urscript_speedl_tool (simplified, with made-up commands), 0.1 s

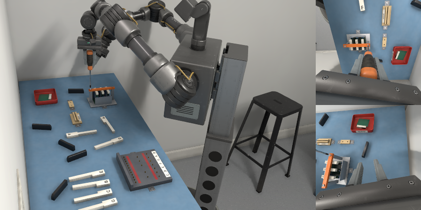R -309 746 1667, -47 81 -36, -60 0 80, 30. L -279 654 1493, 0 100 0, -99 0 -12, 29. Base. Camera 892, 4 50 86, 100 -9 0

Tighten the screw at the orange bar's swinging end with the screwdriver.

right: speedl(in_tool([0.000, 0.000, 0.000, 0.00, 0.00, 0.00]), a=5)
right: rq_move(186)
left: speedl(in_tool([-0.001, -0.002, 0.031, -0.01, -0.01, 1.12]), a=5)
left: rq_move(255)
set_base([0.000, 0.000, 0.00])
